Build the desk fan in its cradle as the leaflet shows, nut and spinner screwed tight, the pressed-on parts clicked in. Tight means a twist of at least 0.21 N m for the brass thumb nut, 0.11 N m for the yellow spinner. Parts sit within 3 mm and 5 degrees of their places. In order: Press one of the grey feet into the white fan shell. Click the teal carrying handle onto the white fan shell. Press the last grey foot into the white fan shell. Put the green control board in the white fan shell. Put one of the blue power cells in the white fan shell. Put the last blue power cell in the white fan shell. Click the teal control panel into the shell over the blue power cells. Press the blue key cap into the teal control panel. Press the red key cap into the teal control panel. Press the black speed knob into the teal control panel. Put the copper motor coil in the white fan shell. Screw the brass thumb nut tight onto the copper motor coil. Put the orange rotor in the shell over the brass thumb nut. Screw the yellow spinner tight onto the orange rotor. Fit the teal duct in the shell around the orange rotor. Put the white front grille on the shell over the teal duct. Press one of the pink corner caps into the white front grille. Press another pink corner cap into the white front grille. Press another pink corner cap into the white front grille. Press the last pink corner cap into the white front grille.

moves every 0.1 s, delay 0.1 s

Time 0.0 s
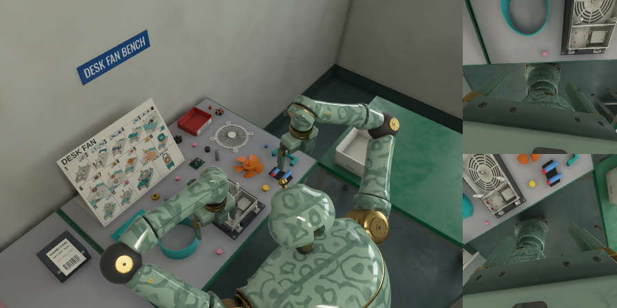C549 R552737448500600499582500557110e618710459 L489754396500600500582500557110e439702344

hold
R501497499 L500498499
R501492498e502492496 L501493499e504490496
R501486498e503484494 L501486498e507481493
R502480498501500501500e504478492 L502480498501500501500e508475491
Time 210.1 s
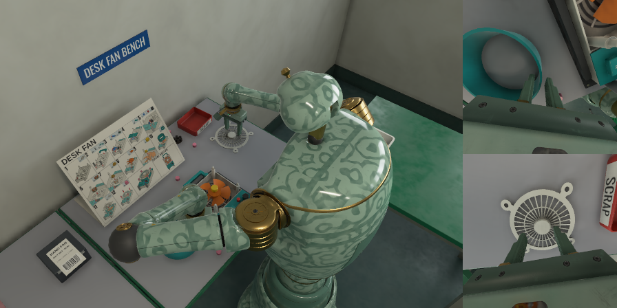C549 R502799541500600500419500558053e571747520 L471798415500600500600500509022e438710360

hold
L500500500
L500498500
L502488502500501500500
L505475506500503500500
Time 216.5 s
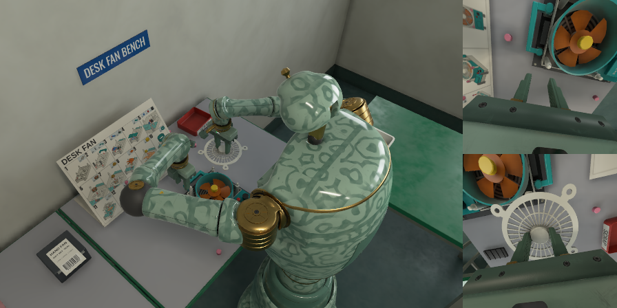C549 R490779491500600500422500563037e555742516 L452784458501600500576500435034e440708389

R489499448e473500480 L455520507
R490500450500502500500e474499479 L456519507500500501500
R491503454e478501478 L460517507
R493506462500501501500e484504478 L468514506
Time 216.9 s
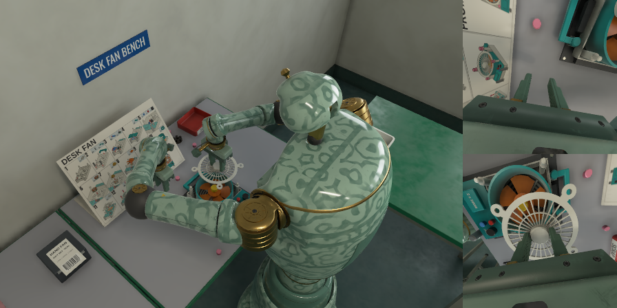C549 R486779469500600500424500565037e543742506 L432792461501600500576499435034e443715394

R496511475 L483508504
R499514487 L495502502
R500510495
hold
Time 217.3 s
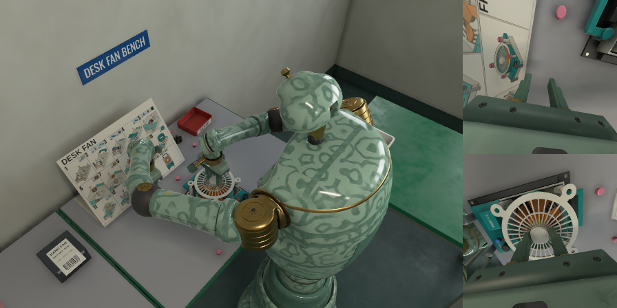C549 R484783460500600500425500566037e542745501 L425795462500600500576500435034e444717396

hold
hold
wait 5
L500499501
hold
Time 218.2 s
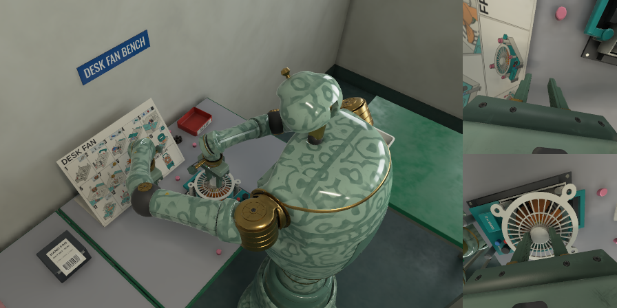C549 R484784460500600500425500566037e542745501 L426795462500600500576500435034e444717396

hold
hold
R500500499498500499500
R499501498497501499500
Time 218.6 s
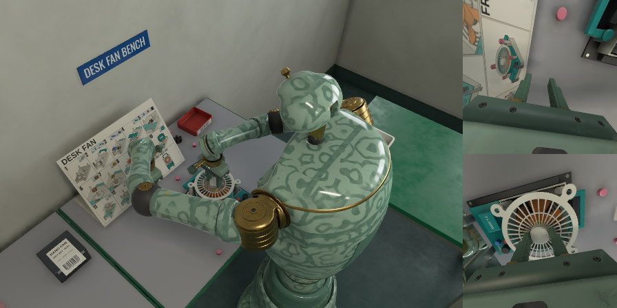C549 R484784460500600500425500566037e542745501 L426795463500600500576500435034e444717396

R499504499
R500506499500500500500
R501509499
R501511499
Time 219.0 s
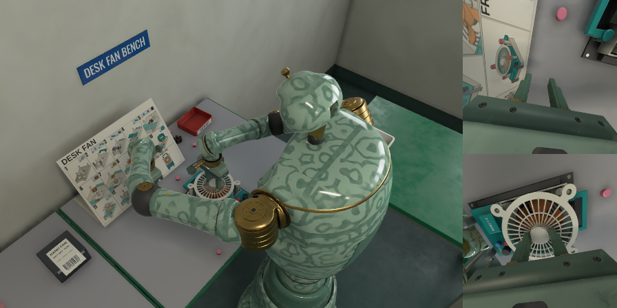C549 R484786459501600498425502566037e543747500 L426795463500600500576500435034e444717396

R501508500
hold
hold
R500501500500500500510
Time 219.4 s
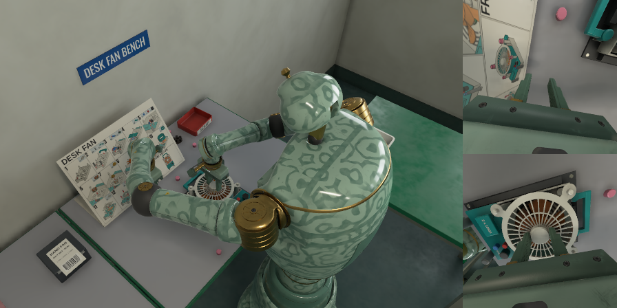C549 R484789459501600498425502566037e543748499 L426795463500600500576500435034e444717396

R500501500500500500507
hold
hold
R501492500
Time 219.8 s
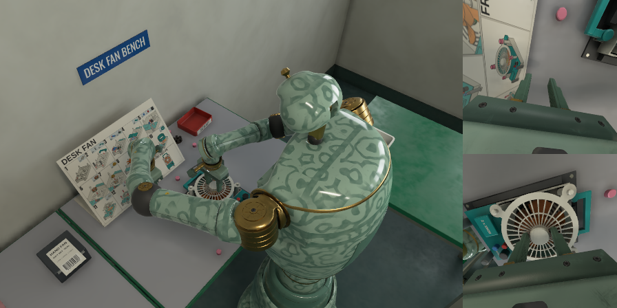C549 R484789459501600498425502566044e543748499 L426795463500600500576500435034e444717396

R501480501
R502474506500503500490e495484512 L504497503500498500500
R505477515500507500500e501485517 L511493509500496500500
R509485527500511500500e510488522 L520494518500494500500
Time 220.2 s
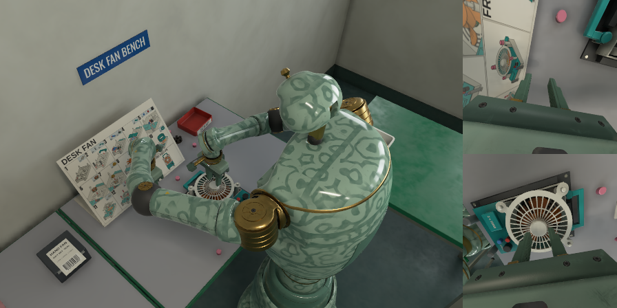C549 R484781461500600498427502568034e542744502 L427794464500600500578500437034e444716396

R513494537500514500500e519493525 L529503527500491500500
R514501542501517500500e524498524 L534510532500489500500
R515505543501518499500e526500522 L535512533500488500500
R514506543501518499500e527500520 L530510528500490500500
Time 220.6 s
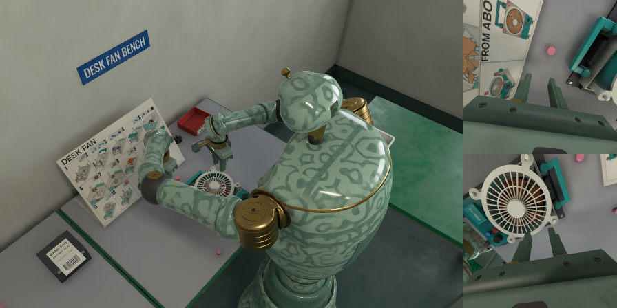C549 R489780477500600499444501583034e549741512 L439796475500600500586500448034e449717406

R514507543501518500500e528501517 L523508520500493500500
R514507541501517500500e526502514 L514505512500496500500
R513507537501515500500 L506502505
R509505527501511500500 L502500501501499500500
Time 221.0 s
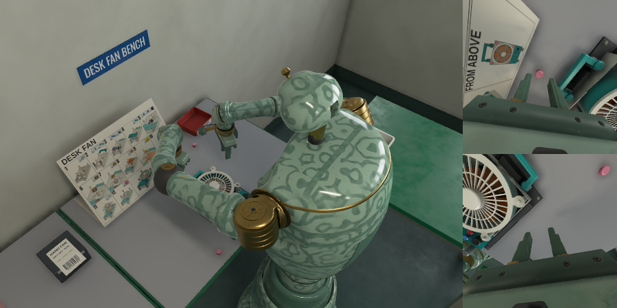C549 R495783496500600499467501594034e561742520 L448799483500600499590500457034e456719415

R504502512
L500499499500500500500
hold
hold
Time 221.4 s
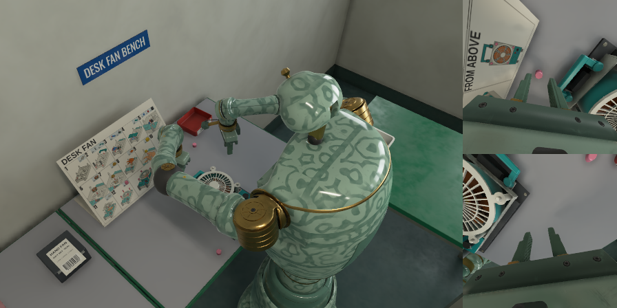C549 R497784501500600500474500596034e565742522 L448799483500600500590500457034e456720415

hold
L499507499
L498514499
L498517499
L499515500
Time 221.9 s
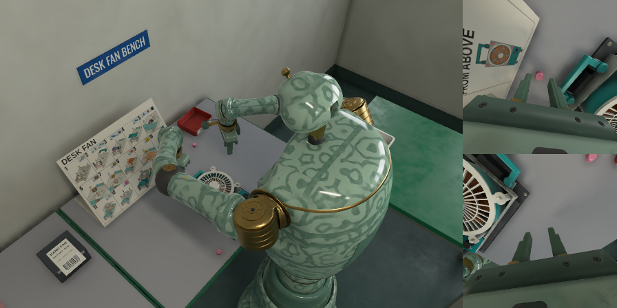C549 R497784501500600500473500596034e565742522 L447803483500600500590500457034e458723416

R501500500 L500511500
L500505500
hold
L500500499
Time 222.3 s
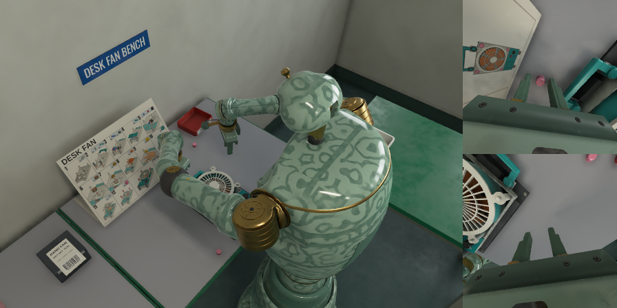C549 R497784501500600500473500596034e565742522 L447807483500600500590500457034e459725417

L500500499501500500475
hold
hold
hold
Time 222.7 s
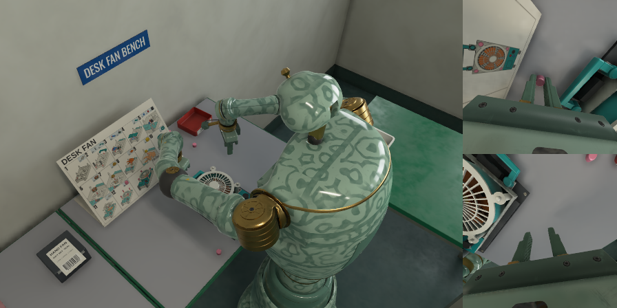C549 R497784501500600500473500596034e565742522 L447808483500600501590500457017e459725416

L501497500
L502489498
L505479494500501500500
L513471486500503500500
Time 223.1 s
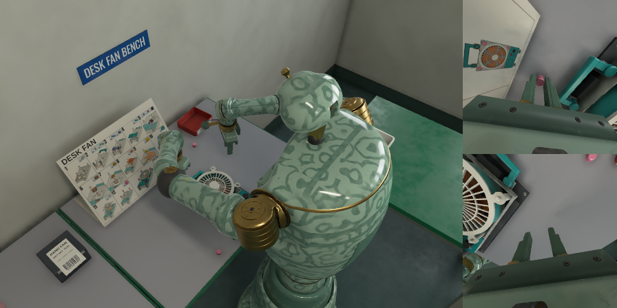C549 R497784501500600500473500596034e565742522 L447805483500600501590500457017e458724416

L520468478499504500500
L525467473499504500500e478470475
L527468472499505499500
L528470470499505499500
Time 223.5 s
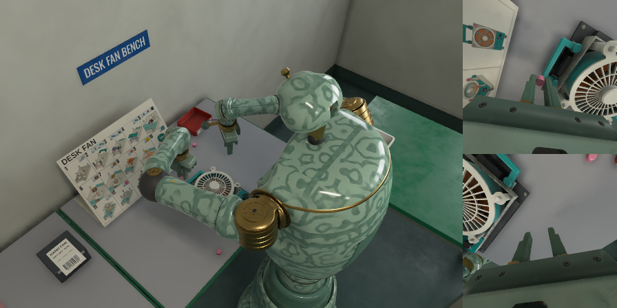C549 R497784501500600500473500596034e565742522 L456791473499600501588501452017e448713406

L529474469499505499500
L531483466499506499500
L534491464499506499500
L534496463499506500500
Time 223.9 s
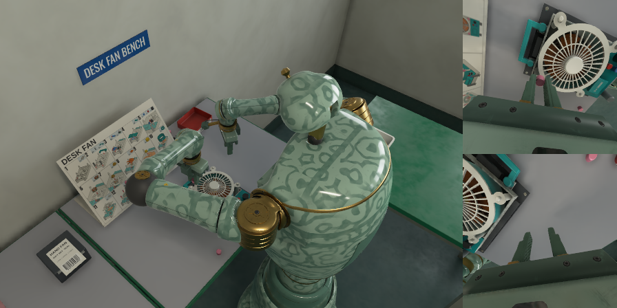C549 R497784501500600500473500596034e565742522 L470782457500600501583501444017e442703394

L534499463499506500500
L533502465499506499500
L530503469500506499500
L521507477
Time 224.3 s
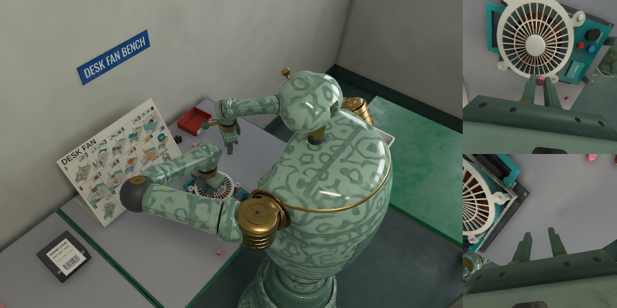C549 R497784501500600500473500596034e565742522 L482782444500600500578500438017e441702390

L513510486499502500500
L506507494
hold
hold
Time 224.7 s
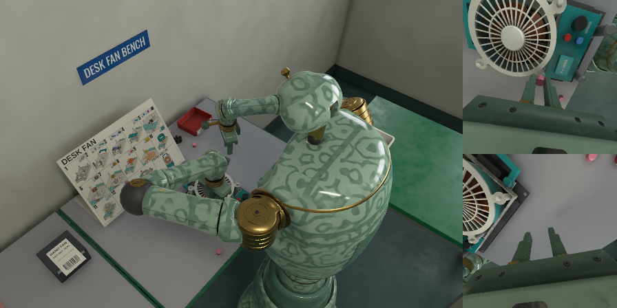C549 R497784501500600500473500596034e565742522 L487785439500600500576500435017e440704390

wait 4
L500502499501500500500
L499504498501500499500
L499507498
L500509499
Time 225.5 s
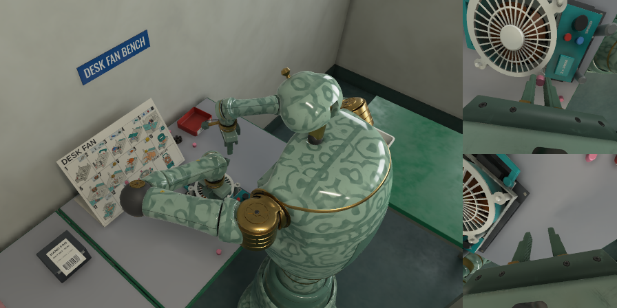C549 R497784501500600500473500596034e565742522 L487786439500600500576500435017e440705389

L501508499
L500506500
L500503500
hold
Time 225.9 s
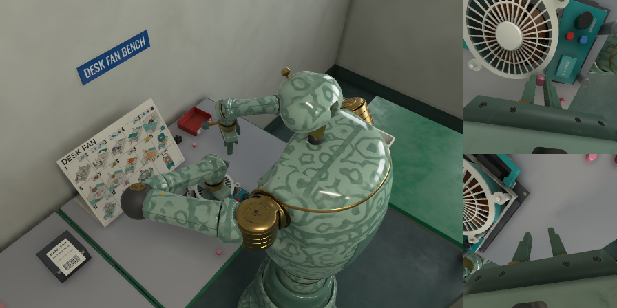C549 R497784501500600500473500596034e565742522 L487789438501600500576500435017e440708388

hold
L500502499500500500510
L500502499500500500506
hold
